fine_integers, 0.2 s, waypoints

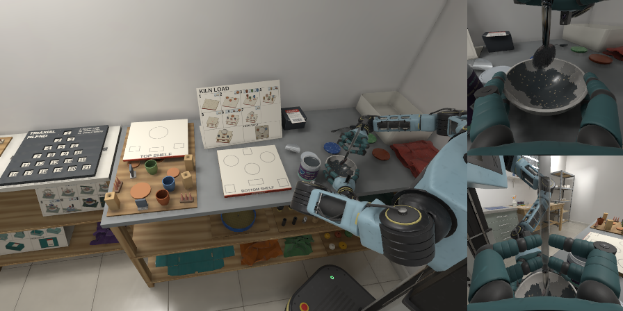R 385 -198 182, -22 97 1, 97 22 0, 4, tips 19 -10 108, 19 10 108, -19 10 108, -19 -10 108. L 375 -194 51, 61 -77 -21, -79 -62 0, 112, tips 19 66 131, 19 -66 131, -19 -66 131, -19 66 131. Base. Camera 102 667 918, 53 -45 -72, -63 -78 2
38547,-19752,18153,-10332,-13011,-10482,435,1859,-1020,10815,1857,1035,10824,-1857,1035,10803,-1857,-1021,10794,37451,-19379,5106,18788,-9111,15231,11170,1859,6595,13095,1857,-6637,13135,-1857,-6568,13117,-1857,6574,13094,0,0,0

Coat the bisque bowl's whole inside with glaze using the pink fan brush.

40454,-19457,16658,-10332,-13007,-10477,0,1858,-436,10440,1857,152,10170,-1857,219,10265,-1857,-137,10191,37440,-19361,4904,18830,-9128,15181,11170,1758,6582,13073,1857,-6570,13118,-1857,-6653,13078,-1857,6658,13097,-1,-3,1
